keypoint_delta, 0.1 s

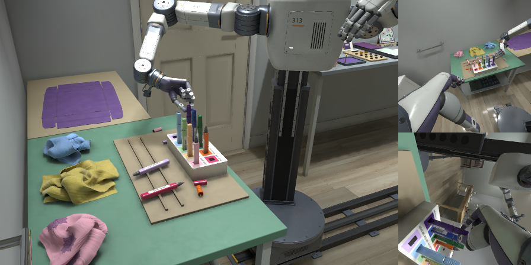R -40 497 1183, 40 50 -77, 89 -1 46, 4, tips 16 33 125, 16 59 126, 7 44 68, -10 41 61, -21 40 55. L 459 203 1066, -14 94 32, 85 -6 53, 96, tips 15 12 123, 21 -106 124, 4 -106 125, -13 -107 122, -28 -104 102. Base. Camera 1456, 0 45 89, 100 0 0

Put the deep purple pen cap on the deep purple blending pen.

R500500500504501502496501498t499499500i500501500m500500500r500500500l500500500 L500500500 B500500500
